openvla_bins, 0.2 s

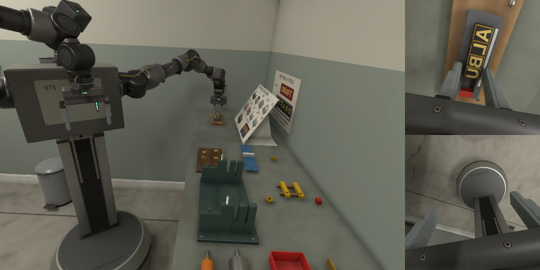R -377 -39 700, -4 91 41, -85 18 -50, 110. L 107 -156 1502, -4 91 41, -100 -5 0, 33. Base. Camera 517, 4 -91 -41

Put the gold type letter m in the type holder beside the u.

128 128 128 128 128 128 255 128 124 126 128 128 128 77 128 128 128
